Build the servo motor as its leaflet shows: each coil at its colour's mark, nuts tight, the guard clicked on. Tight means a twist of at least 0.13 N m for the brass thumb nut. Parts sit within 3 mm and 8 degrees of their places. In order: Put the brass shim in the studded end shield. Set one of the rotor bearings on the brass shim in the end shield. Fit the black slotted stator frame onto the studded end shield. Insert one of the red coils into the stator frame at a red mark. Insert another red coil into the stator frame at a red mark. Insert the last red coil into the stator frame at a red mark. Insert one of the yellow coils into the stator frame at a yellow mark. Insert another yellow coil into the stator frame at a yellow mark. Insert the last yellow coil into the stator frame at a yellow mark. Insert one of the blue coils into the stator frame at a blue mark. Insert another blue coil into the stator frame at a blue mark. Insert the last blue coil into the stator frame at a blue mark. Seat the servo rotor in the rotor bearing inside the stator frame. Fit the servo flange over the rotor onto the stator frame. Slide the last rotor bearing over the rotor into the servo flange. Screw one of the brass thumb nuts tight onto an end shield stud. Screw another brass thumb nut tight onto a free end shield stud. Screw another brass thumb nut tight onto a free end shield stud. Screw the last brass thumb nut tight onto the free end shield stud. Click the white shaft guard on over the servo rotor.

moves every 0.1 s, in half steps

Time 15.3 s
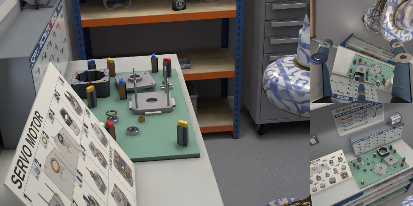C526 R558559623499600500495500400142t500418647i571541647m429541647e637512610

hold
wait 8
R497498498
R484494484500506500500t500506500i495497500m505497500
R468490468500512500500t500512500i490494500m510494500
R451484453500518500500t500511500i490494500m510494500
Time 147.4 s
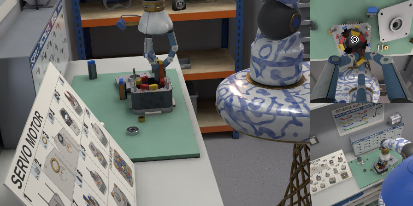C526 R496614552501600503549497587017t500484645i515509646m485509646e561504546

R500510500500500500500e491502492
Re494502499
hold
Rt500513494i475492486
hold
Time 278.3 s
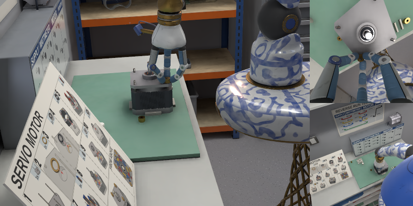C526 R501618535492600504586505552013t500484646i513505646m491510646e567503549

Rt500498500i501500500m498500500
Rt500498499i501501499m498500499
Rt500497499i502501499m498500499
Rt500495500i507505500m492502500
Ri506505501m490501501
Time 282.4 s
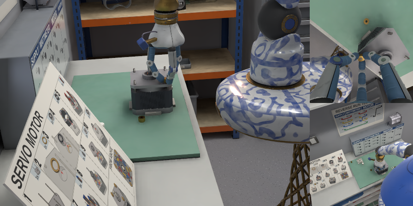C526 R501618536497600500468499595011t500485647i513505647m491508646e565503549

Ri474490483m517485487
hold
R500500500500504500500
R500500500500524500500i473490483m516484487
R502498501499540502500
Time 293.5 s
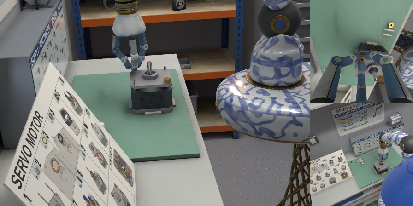C526 R478616556502600500596498471013t500488646i513508646m486508646e545509556

hold
R502504501495506497500
R503506499490514494500
R503506499494524494500
R503504499499532497500
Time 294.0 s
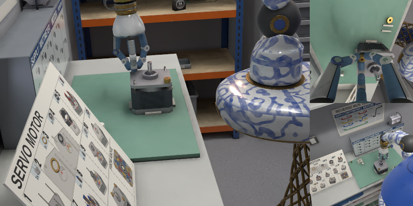C526 R478617556504600496592494462013t500488646i513507646m487508646e544509557

R504500498504544500500i489496494
R504498498506558501500
R502500497506582501500
R502500497505604499500
R500498496505614496500
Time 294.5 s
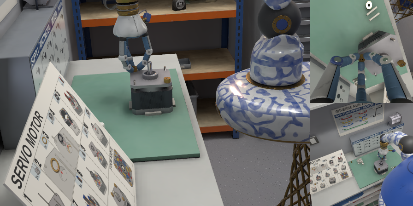C526 R478617556502600498541497409013t500487646i513507646m487507646e545509554

R500498496503616495500
R499498497505616496500
R499500497505616496500t500508497i490497495m508495496
R498500496505618496500e495502481
R498498496503618495500
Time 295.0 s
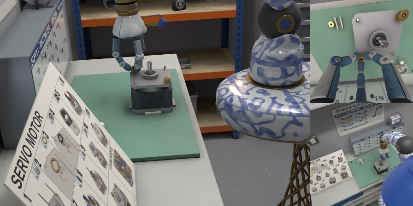C526 R479617556504600498439501421013t500486647i513507646m487506646e544509550

R497498498505616496500
R498500499505616496500
R498500499504618498500
R496498500504618498500
R497498501505616496500
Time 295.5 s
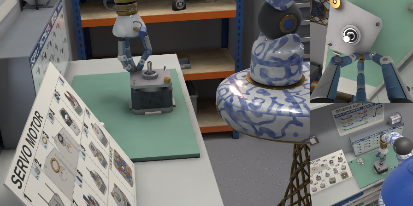C526 R479617556504600497402505517013t500486647i513507645m486506646e543509547

R497500501505616496500
R497498501505618496500t500509496i492496496m509497496
R499498502504618498500e499502478
R499500502504616498500
R499498502506616497500
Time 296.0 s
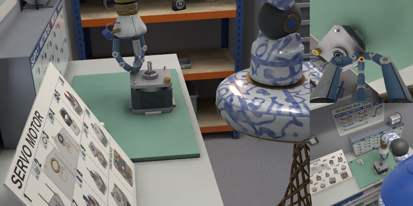C526 R479617556503600496469505595013t500486647i513506645m487507646e543510542

R499498502505618496500
R499500502505618496500
R501500503505616496500m508495496
R501498503505616496500
R502498501505616496500
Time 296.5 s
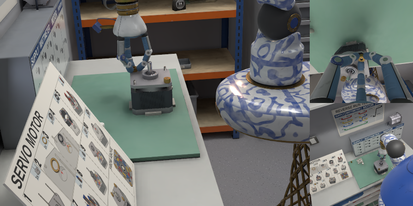C526 R479617556502600496561502579013t500486647i513506645m486507646e543511537

R502500501505612496500
R502500501505592496500
R502500501504566498500
R503498499503536499500e499506481
hold
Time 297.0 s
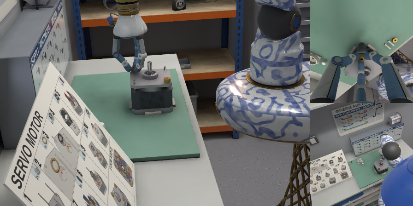C526 R479617556501600497599499517013t500486647i513506646m486507646e542512531

R502500501
hold
Rt500507497i494498498m507496497
R502498501498494496500t500502499i498499499m502499499
R502498501496490495500t500499500i501500500m499500500
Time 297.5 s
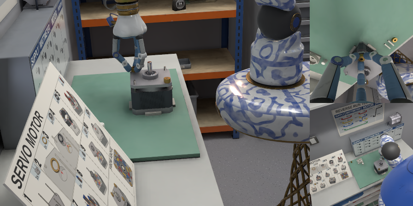C526 R479617556502600497598498518014t500486647i514507646m486507647e542513531

Rt500499500i501500500m499501500
R503498499498492499500t500498500i502501500m499501500
R500498500497472501500t500498500i502502500m498502500
R498498499497446501500t500497500i503502500
R499498502496416502500t500498500i501501500
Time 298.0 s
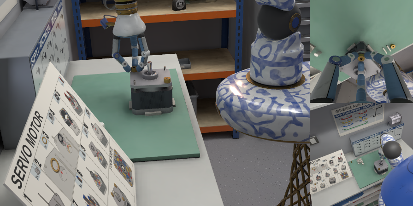C526 R479616556505600496588498547021t500482648i516508646m483509647e541513533

R500500500494394506500t500497499
R499500502492384507500t500499499i500501500m500501500
R500498500492382507500
R498500499493382508500i500501501
R500500500493382508500
